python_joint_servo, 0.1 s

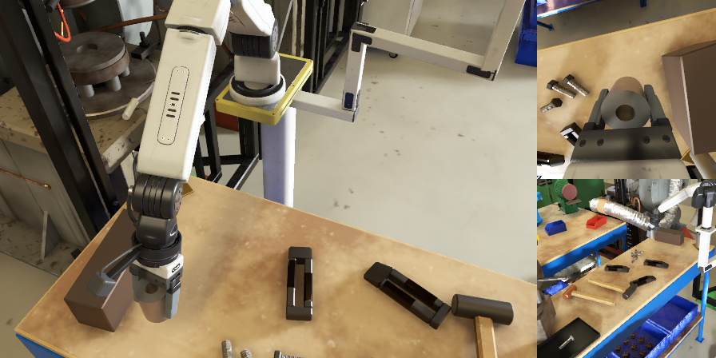R joints -11 42 82 -8 37 -160, 695 97 98, 33 -2 -94, -7 -100 0, 49. Camera 950 411 726, -64 -29 -71, -40 91 -2
arm.servo_j([-0.190, 0.732, 1.438, -0.137, 0.649, -2.788])
arm.gripper.move(0.049)

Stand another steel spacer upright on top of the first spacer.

arm.servo_j([-0.169, 0.581, 1.583, -0.149, 0.657, -2.753])
arm.gripper.move(0.039)
